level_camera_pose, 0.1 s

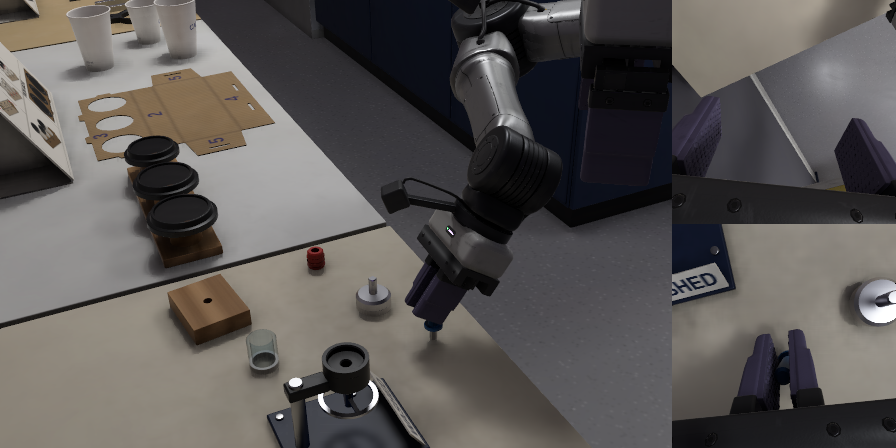R 67 541 719, -53 83 -18, -31 1 95, 11. L 165 228 483, -2 100 2, 23 -2 97, 94. Camera 591, -3 52 86, 100 6 0
R517635430447583482469501595011 L541557371498600502523498597094

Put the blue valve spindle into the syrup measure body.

R517634430447583482469501595000
